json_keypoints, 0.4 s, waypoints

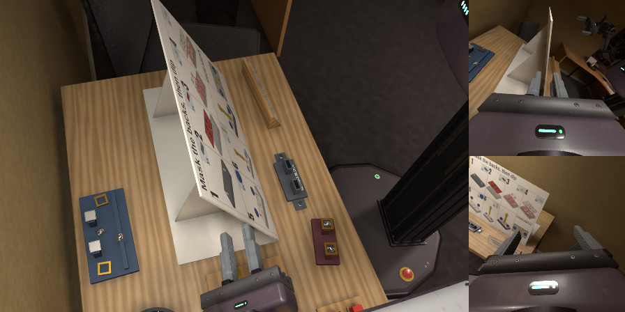R 467 -261 1170, 80 44 -41, 58 -73 36, 110. L 564 314 1049, 4 -97 -22, -86 -15 50, 23. Base. Camera 626 519 1607, -10 -52 -85, -99 9 7
{"right": {"points": [371.0, -312.9, 1218.7, 429.5, -213.3, 1146.0, 505.0, -307.9, 1193.4]}, "left": {"points": [559.6, 431.3, 1075.3, 545.5, 311.3, 1059.3, 582.6, 317.6, 1037.7]}, "base": [0.0, 0.0, 0.000]}

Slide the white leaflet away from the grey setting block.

{"right": {"points": [371.1, -313.1, 1218.4, 429.7, -213.5, 1145.8, 505.2, -308.1, 1193.2]}, "left": {"points": [568.6, 376.7, 1074.4, 554.9, 256.6, 1058.4, 592.0, 263.1, 1036.8]}, "base": [0.0, 0.1, 0.000]}
